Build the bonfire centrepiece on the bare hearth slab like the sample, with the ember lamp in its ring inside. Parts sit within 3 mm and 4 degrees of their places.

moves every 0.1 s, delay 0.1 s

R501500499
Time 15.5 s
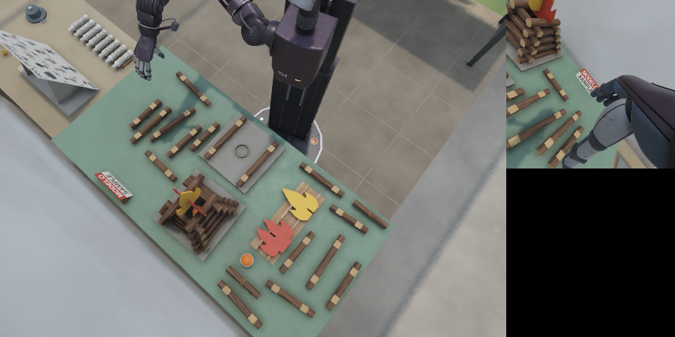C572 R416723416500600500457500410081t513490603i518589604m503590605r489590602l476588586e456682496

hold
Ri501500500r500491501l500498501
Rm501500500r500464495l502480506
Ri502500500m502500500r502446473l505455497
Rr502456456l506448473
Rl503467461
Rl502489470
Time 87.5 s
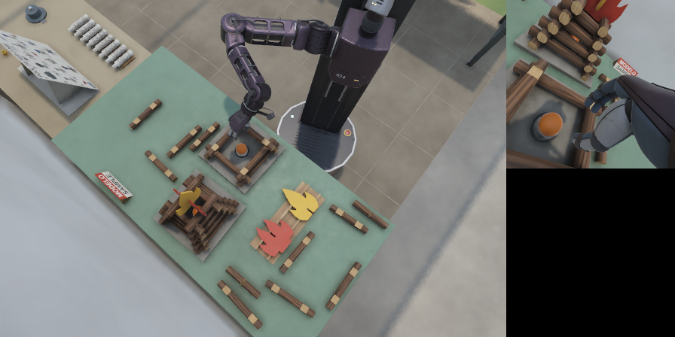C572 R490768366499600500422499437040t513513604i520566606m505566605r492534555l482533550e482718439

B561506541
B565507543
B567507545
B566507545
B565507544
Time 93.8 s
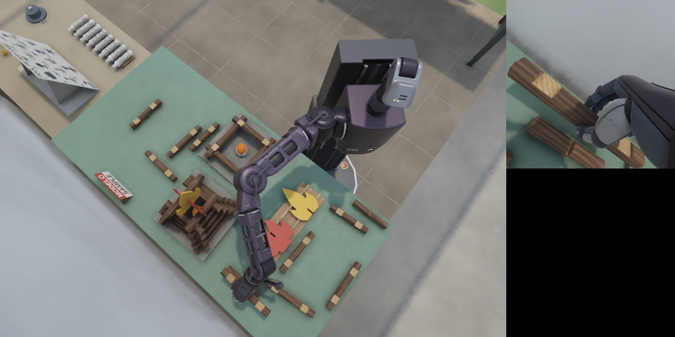C572 R496782230500600499434499425021t513524604i520557605m506557605r492534548l482534543e500720312

R504493508r500501499l500501499
hold
hold
hold
B501507500
B501520501
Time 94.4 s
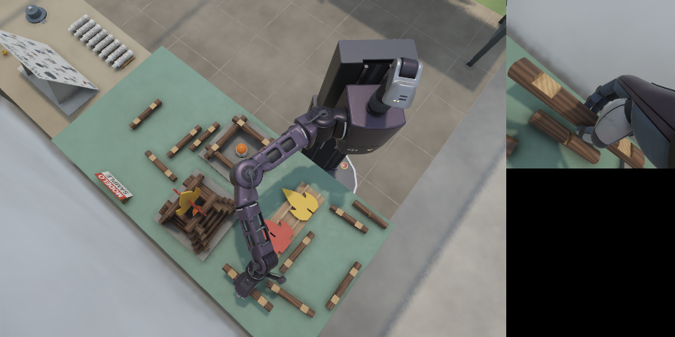C572 R497779233500600499435499424021t513524604i520557605m506557605r492535547l482535542e497718316

B502534501
B503545501
B505554501
B505561502
B505563502
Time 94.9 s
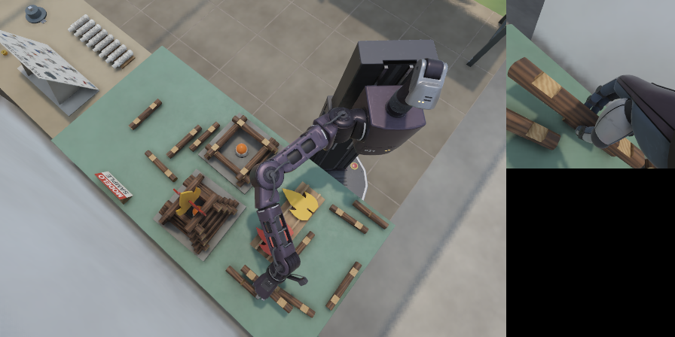C572 R520779231500600499435499424021t513524604i520557605m506557605r492535547l482535542e523718314

B504560502
B504554501
B503546501
B503536501
B502523501
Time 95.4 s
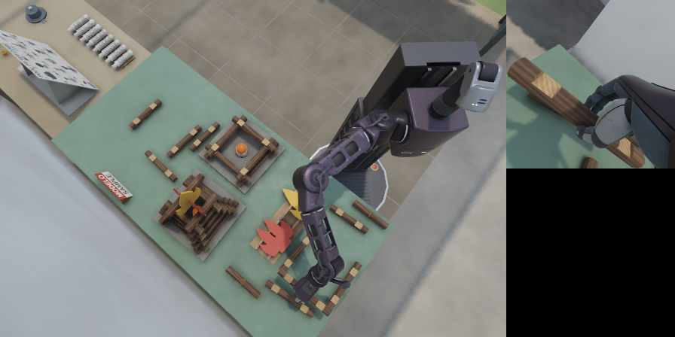C572 R550779229500600499435499424021t513524604i520557605m506557605r492535547l482535542e550718312

hold
hold
R496500503 B500500500
R494499513
R490497525
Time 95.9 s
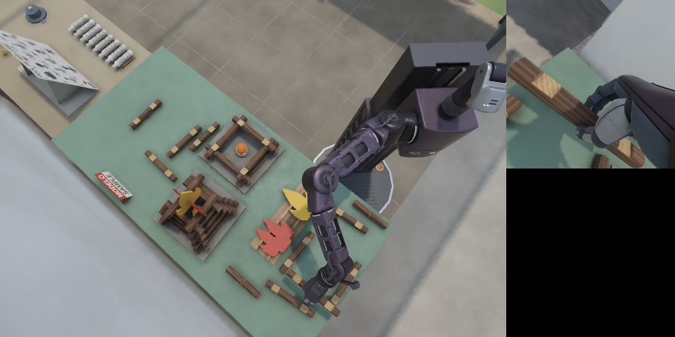C572 R553780229500600499435500424021t513524604i520557605m506557605r492535547l482535542e553718312

R479497540
R469498551
R465499558
R466499560t503519494i499490497r499501499
R466498559
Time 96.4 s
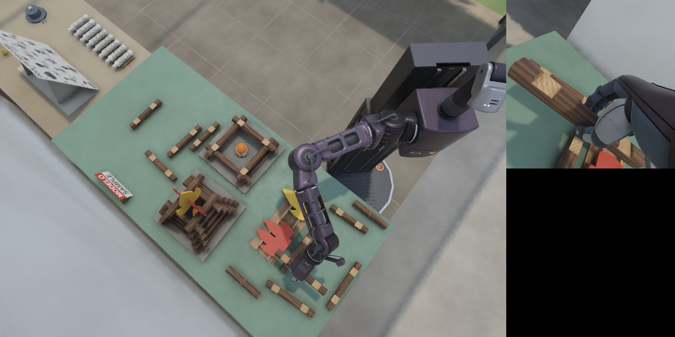C572 R542779249500600499436499424021t513524604i520557605m506557605r492535547l482535542e541722333

R466499559
R465499559e497527564
R465499560501501499500e503530562
R466499559e508527556
R466499558e512523552
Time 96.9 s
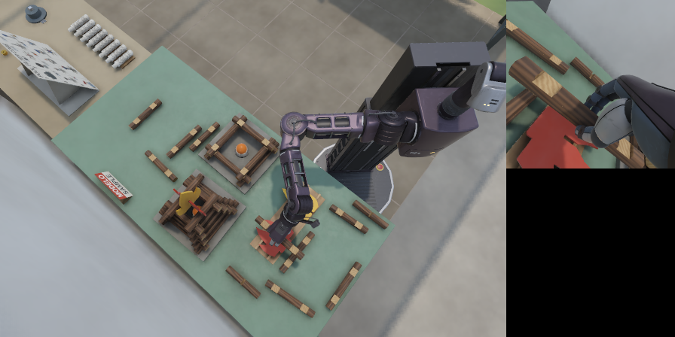C572 R524779278500600499435499424021t514523604i520557605m506557605r491536547l482535542e537734365

R465499559e515520548
R465499558e516515542
R465499558e517512538
R465499558e516507533
R465499558e515505528
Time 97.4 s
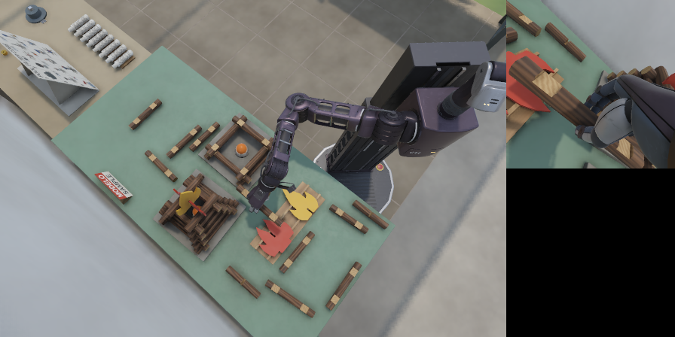C572 R504778311501600499435500424021t514523604i520557605m506557605r491536547l482535542e546744392

R465499559e513503523
R465499558e511501518
R466499557501500500500e507501511
R466502556
R469505552
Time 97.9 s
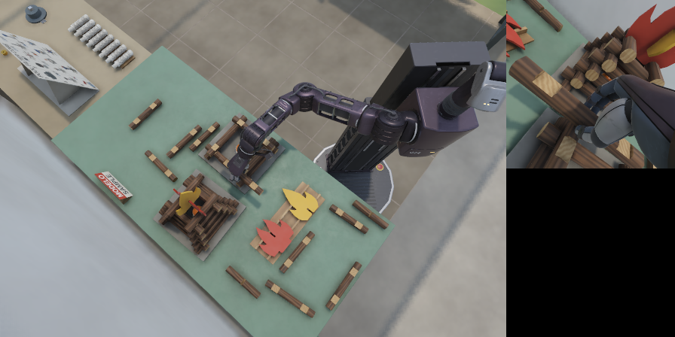C572 R486778340501600499435500424021t514523604i520557605m506557605r491536547l482535542e551745400

R476510540
R486512525
R494509511
hold
R501500499
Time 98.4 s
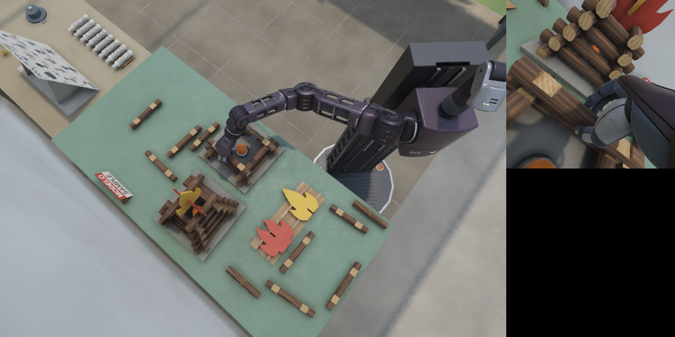C572 R477783355501600499435500424021t514523604i520557605m506557605r491536547l482535542e551746400

hold
hold
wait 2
R501499497
hold
hold
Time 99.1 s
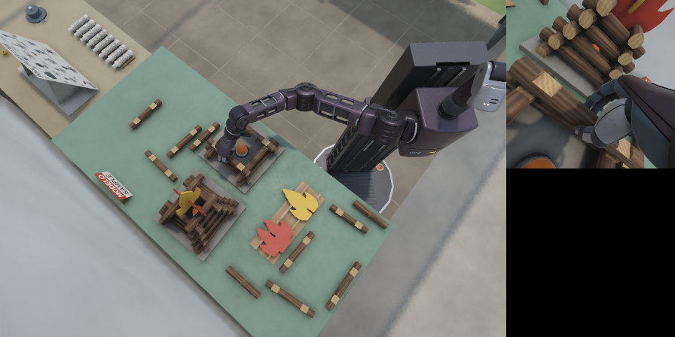C572 R477783355501600500435500424021t514523604i520557605m506557605r491536547l482535542e551746400

hold
R503503499499499501500
R504506498
R504509498
R502508499
hold
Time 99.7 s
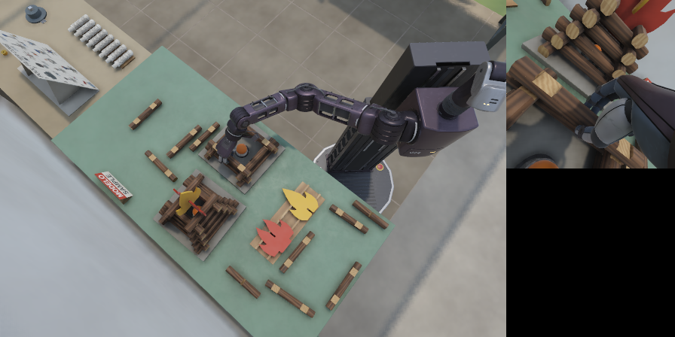C572 R478786354500600499436499423021t514523604i520557605m506557605r491536547l482535542e552748400

R501501500
hold
R501501499t501519493m499492497
hold
R501500499t500510498i500495499m499496499
R501499499t501500500i500499500m501500500
R501498499t500498500i500502500m501502500
Rt500496500i500504500m501504500
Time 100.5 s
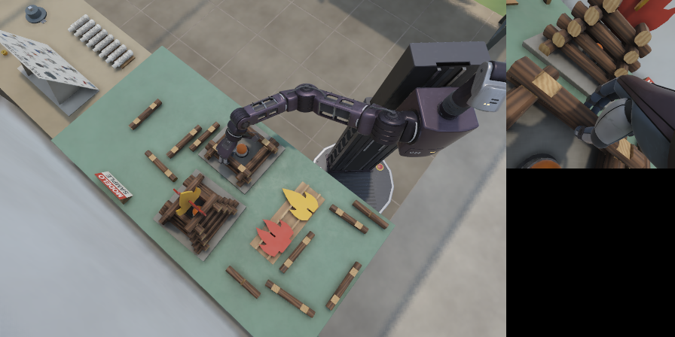C572 R477786354500600499436499424023t514522604i520557605m506558605r491536547l482535542e552748400

Rt500491500i500509500m500508500r500500501l500500501
Rt499491500i500507500r500498505l500499502
Rt499494500m499504500r500499504l501498505
R501497499r500498504l500499503
R501486499r500499504
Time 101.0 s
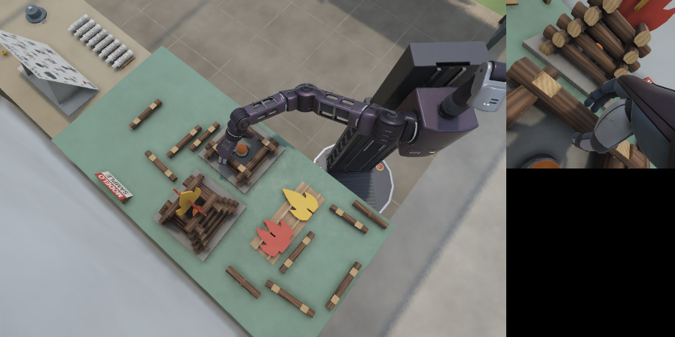C572 R478786354500600499436499424040t513513604i520566605m506565605r491535551l482533546e552748400

R502473498r500499504l500500501
R506460490r500501503l501500502
R510455479500499500500r500500502
R517466462r500500501e493477497
R523482447500498500500l500500501
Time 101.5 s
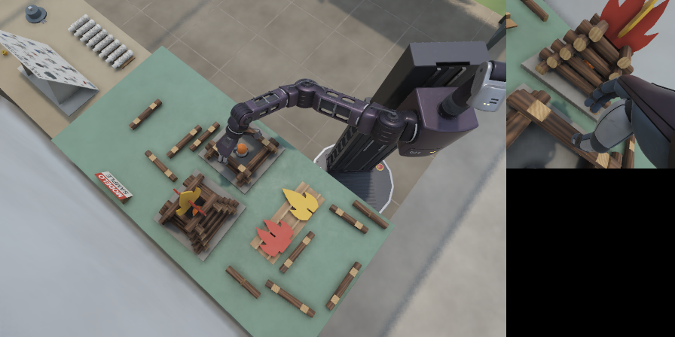C572 R480770349500600499436499423041t513512604i520566605m505565605r491534555l482533548e550742401

R528497438l500500501
R528506437500498500500l500500501
R529510437
R529511438500498500500e486500472
R529511438
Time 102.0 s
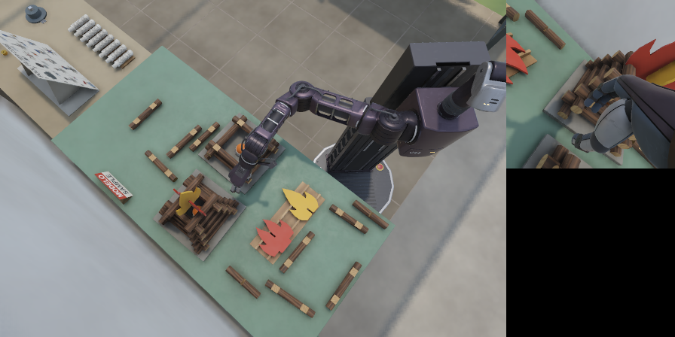C572 R495771316500600499438499421041t513512604i520566605m505565605r491534555l482533549e544736391

R528511437500498500500
R528511437500498500500
R528511438
R529511437500498500500
R529511437
